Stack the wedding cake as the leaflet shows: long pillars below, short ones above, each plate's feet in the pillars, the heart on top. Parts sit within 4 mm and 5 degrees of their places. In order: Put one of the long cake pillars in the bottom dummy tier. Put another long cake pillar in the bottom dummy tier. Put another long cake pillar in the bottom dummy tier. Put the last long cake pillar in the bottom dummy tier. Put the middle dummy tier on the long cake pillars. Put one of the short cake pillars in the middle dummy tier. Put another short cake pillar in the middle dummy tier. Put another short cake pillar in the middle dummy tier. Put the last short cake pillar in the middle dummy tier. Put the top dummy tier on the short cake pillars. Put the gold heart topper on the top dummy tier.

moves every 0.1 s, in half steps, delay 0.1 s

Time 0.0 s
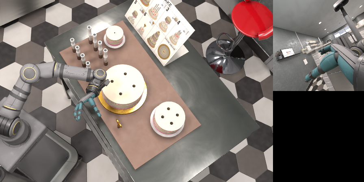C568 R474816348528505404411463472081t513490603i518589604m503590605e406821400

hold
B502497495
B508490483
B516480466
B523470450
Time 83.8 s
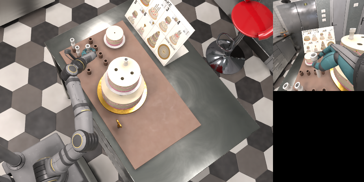C568 R470827436481559578597500523005t513527604i514552605m505537554e473803317

R568410445
R568412445
R568412445
R568412445
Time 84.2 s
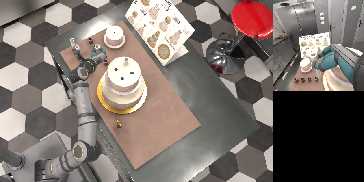C568 R482811426481559578597500523005t513527604i514552605m505538553e475801307

R570412446
R570418446
R572442442
R571472444
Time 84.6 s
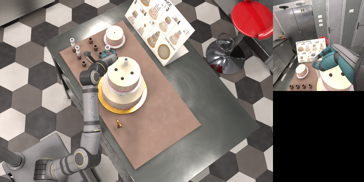C568 R495795417481559578597500523005t513527604i514552605m505538553e476801301

R554512458
R530538476
R510542491
R503532497
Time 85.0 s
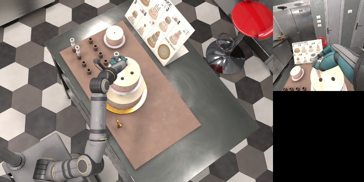C568 R503797410481559578597500523005t513527604i514552605m505538553e479803294

R500518500
R500510500
hold
hold
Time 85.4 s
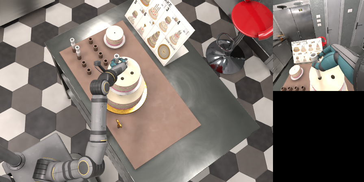C568 R503801410481559578597500523005t513527604i514552605m505538553e480804292

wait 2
R502508496
R502518496499500502500
R502526496
R503530499
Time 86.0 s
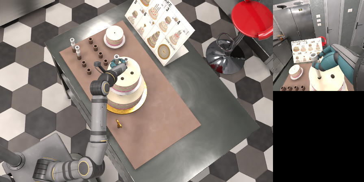C568 R504802409481559578597500523005t513527604i514552605m505538553e481805292

R503540499
R503550499
R503562499e512518483
R501568498t502509497e514520484
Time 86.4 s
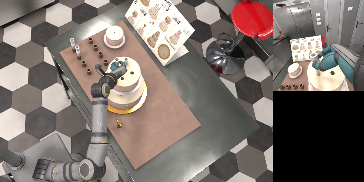C568 R504810409481559578597501523005t513527604i514552605m505538553e482806290

R503560497
R503544499
R503524499
hold
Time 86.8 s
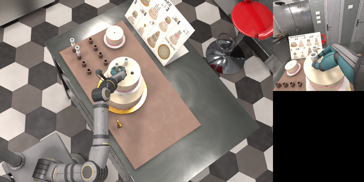C568 R504821409481559578597501523005t514527604i514552605m505538553e484809287

hold
hold
Rt501504499i500496499
Rt500501500i500500501
Rt500499500i500501500
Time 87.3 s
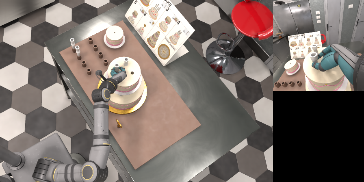C568 R504822409481559578597501523005t514527604i514552605m505538553e484809287

Rt500499500i500502500
R500500500t500498499i500502499
Rt500497500i500503500
Rt500494500i500504500m500499503
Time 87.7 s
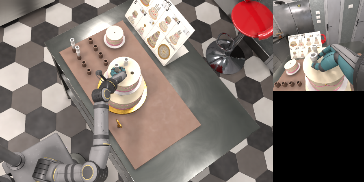C568 R504822409481559578597501523008t514525604i514554605m505538553e484809287

Rt500496500m500499506
Rt499497500i499503500m500498506
Rm500500505
R501494492m500500504
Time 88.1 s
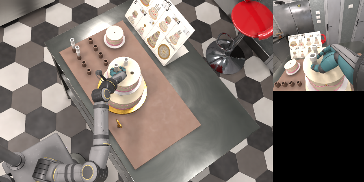C568 R504822409481559578597501523014t513520604i513558605m505536558e484809287

R505484478m500500502
R506464467t500496500i500503500m500500502
R502440461
R486418476
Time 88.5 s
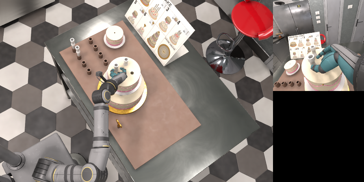C568 R504819406481559578597501523016t513519604i513560605m505536561e483809285

R467402505
R447416536
R430446559
R423496566503500499500
